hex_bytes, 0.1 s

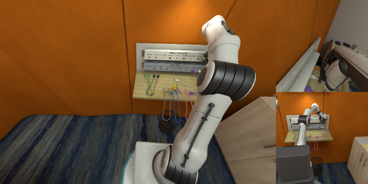R 538 374 654, 2 96 27, 100 0 -9, 0, tips 21 57 155, 26 77 157, 9 64 89, -14 61 80, -31 60 72. Base. Camera 1418, 0 74 67, 100 0 0

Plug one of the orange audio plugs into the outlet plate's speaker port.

8177FC802800800800FFF800800800800800800800800800800800800800800800800800800
